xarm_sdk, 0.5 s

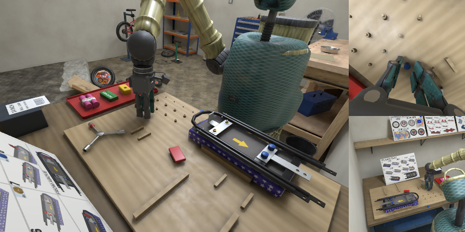R 683 -70 48, 0 0 -100, 80 60 0, 30. Camera 978 428 415, -55 -62 -56, -77 64 5
arm.set_servo_cartesian([682.7, -69.9, 47.8, -179.7, -0.1, 126.8])
arm.set_gripper_position(229)

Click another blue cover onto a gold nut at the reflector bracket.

arm.set_servo_cartesian([682.5, -68.7, 40.6, -179.7, -0.1, 126.8])
